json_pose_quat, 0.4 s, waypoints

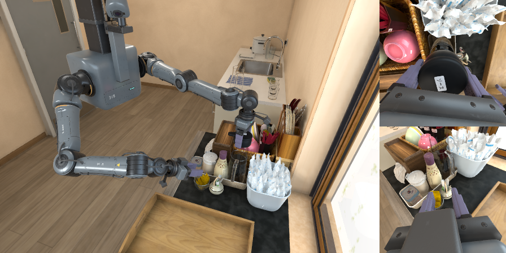R 618 -76 189, 36 81 -47, 92 -38 6, 39. L 724 146 264, 0 0 -100, 0 -100 0, 82. Base. Camera 1010 -684 877, -49 69 -54, 81 58 1
{"right": {"position": [0.618, -0.076, 0.189], "rotation": [0.267, -0.703, -0.489, -0.442], "gripper": 0.039}, "left": {"position": [0.724, 0.146, 0.264], "rotation": [0.000, -1.000, 0.000, 0.001], "gripper": 0.082}, "base": [0.000, 0.000, 0.000]}

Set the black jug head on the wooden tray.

{"right": {"position": [0.619, -0.075, 0.189]}, "left": {"rotation": [0.000, -1.000, 0.001, 0.000], "gripper": 0.073}, "base": [0.000, 0.000, -0.038]}
